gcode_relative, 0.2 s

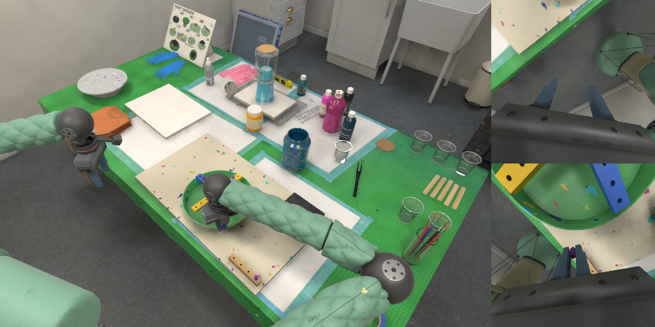R 584 -86 126, 0 -1 -100, 72 -69 0, 11. L 498 281 317, 0 -1 -100, -92 -39 0, 57. Base. Camera 63 -401 1061, 64 28 -72, 39 -92 0

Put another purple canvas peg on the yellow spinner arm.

T1 G91 G1 X22.4 Y40.2 Z13.4 A0.0 B0.0 C0.0 S0.0
